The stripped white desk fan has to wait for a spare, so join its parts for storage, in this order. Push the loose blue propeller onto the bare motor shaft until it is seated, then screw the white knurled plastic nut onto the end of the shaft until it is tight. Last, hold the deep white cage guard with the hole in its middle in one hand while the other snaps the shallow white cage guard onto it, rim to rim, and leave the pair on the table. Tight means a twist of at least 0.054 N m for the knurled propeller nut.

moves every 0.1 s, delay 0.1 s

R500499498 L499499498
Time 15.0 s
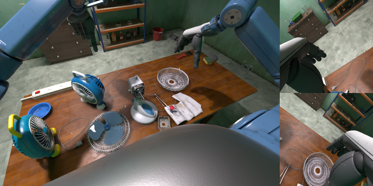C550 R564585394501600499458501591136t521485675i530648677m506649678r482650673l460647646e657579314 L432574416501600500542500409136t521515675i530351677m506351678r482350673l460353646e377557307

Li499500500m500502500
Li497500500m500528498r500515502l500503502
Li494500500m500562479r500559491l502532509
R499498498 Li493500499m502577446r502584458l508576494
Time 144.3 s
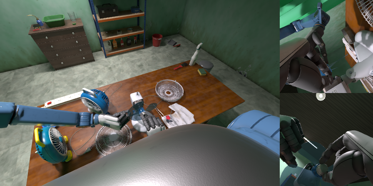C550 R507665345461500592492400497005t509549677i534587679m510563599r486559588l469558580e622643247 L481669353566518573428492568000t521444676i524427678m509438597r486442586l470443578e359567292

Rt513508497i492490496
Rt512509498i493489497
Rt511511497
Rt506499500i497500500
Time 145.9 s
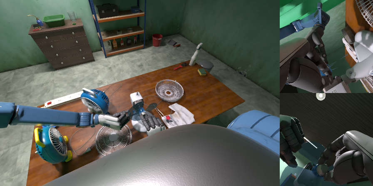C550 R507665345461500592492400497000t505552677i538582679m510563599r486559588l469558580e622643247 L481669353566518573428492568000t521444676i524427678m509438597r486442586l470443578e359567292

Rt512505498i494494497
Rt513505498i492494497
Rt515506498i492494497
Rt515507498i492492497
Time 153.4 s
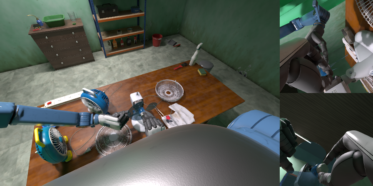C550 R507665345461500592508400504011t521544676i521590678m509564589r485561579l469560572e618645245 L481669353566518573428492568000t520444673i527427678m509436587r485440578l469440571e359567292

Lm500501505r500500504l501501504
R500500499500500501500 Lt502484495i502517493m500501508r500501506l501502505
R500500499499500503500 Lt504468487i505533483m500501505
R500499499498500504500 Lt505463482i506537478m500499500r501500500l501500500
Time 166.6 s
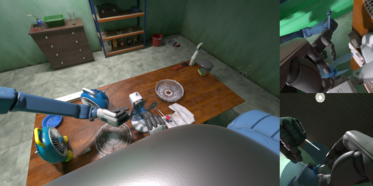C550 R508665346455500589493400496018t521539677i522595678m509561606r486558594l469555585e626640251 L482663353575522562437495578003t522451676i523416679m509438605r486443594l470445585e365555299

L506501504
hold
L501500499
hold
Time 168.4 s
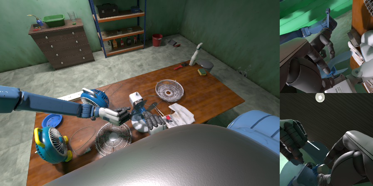C550 R509665346455500589493400496018t521539677i522595678m509561606r486558594l469555585e626640251 L484663355575522562437495577003t522451676i523416679m509438605r486443594l470445585e367556301

hold
Rt500503500
Rt500506500i500496501
Ri500493501
Rt500500499i500490500
R500499499t500504499i500499499m500500499r500500499l501500499
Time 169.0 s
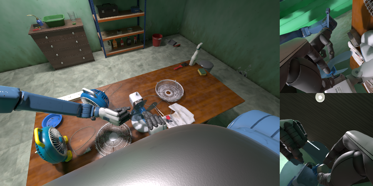C550 R509665346455500589493400497013t521542677i522591679m509561606r486558594l469555585e626640251 L484664355575522562437495577003t522451676i523416679m509438605r486443594l470445585e367556301

Rt501508498i501497498m500500496r500500496l501501497
Rt501512497i501495497m500499495l501501496
Rm500500495r500500496l501501496
Rt500511498i500492498m500500495r500500496l501501496
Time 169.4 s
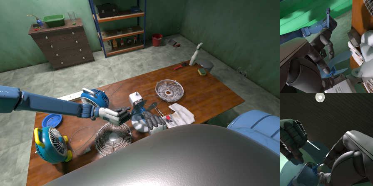C550 R509665346455500589493400497011t522544676i522591678m509561602r486558590l470556581e626640251 L484664355575522562437495577003t522451676i523416679m509438605r486443594l470445585e367556301

Ri501492498m500500495r499500496
Rm500500496r499501496l500501497
Rm500500496r500501496l500501497
Rm500500496r500501496l500501497
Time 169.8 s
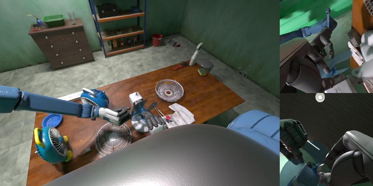C550 R509665346455500589493400497011t521544677i522590678m509561596r486558585l470558577e626640251 L484663355575522562437495577003t522451676i523416679m509438605r486443594l470445585e367556301

Rm500500496r500501496l500501497
Rm500501496r499501497l500501497
R499498498
Rm500502498r500502498
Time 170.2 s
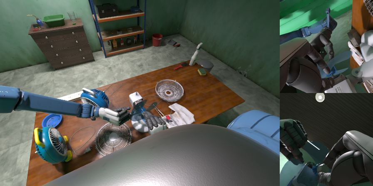C550 R509665346455500589493400497011t521544677i522590678m509562591r486559581l469559573e626640251 L484663355575522562437495577003t522451676i523416679m509438605r486443594l470445585e367556301

hold
hold
R500498498499500502500
R500498498498500504500
R500498498499500504500
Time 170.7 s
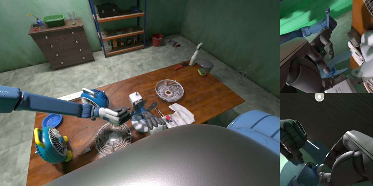C550 R509665346455500589495400498012t521544677i522590677m509564589r486561580l469559572e626640250 L484663355575522562437495577003t522451676i523416679m509438605r486443594l470445585e367556300

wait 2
R499499499500500500500
hold
R500498498
Rt502511497i500493498r499501499
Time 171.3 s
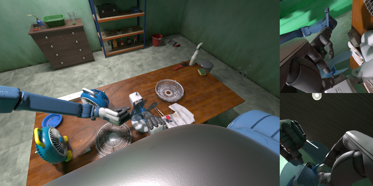C550 R509665346455500589497400499012t521544677i522590677m509564589r486561580l469559572e625641250 L484663355575522562437495577003t522451676i523416679m509438605r486443594l470445585e367556301

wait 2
R500499498500500501500
R500499498499500503500
hold
Li499500499
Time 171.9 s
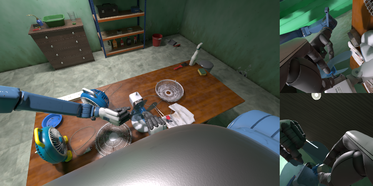C550 R509665346455500589500400500012t520544677i522590677m509564589r485561579l469559572e625641250 L484663355575522562437495577003t522451676i523416679m509438605r486443594l470445585e367556300

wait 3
Rt502508498i501495499
Rt501503500i500498500 Li499499500
Rt500499500i500501500
Li499499501
Rt500499500i500501500 Li499499501
Ri500501500
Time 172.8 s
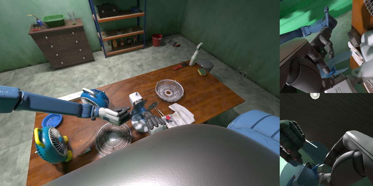C550 R509665346455500589500400500015t520542677i522592678m509564589r485561579l469559572e625641250 L484664355575522562437495577003t522451676i522415678m509438605r486443594l470445585e367556301

Rt501497500i500503500 Li500501500
Rt501492499i500507500m500498504r500498503l501498503
Ri500507500m500496506r500499505l500499505 L500499499
Rm500498511r500497510l501496506
Ri500501500m499500509l501498507
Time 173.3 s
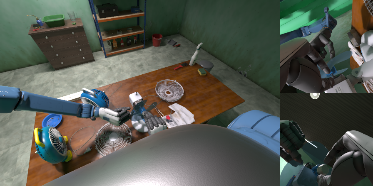C550 R509665346455500589500400500023t521535676i522598678m509561593r486559582l469558575e625641250 L484664355575522562437495577003t522451676i522416679m509438605r486443594l470445585e367556301

Rm499501508r500500505l500500504
Rm500500503r500500503l500501504
Rm500500503r500500503l501500503
Rm500501502l501500502
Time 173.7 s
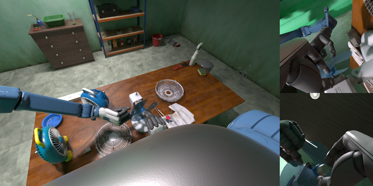C550 R509665346455500589500400500026t521533676i522600678m509561603r486558590l469556581e625641250 L484664355575522562437495577003t522451676i522416679m509438605r486443594l470445585e367556301

Rm500501502r500499502l501499502
hold
R500499498t500497500i499503500 L499499498
R504499491t500494500i499505500 L495498495
R509499483 L491496491
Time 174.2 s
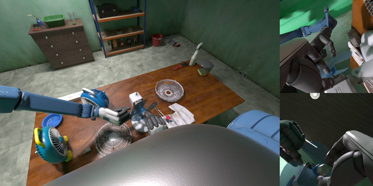C550 R509665346455500589500400500027t521533676i522600678m509562605r486557593l470555585e625641250 L484664355575522562437495577003t522451676i522416679m509438605r486443594l470445585e367556301

R511499477i500503500 L485494487
R511499476 L481492484
R511499478e510490494 L477488481
R510499480 L474485479e479485481
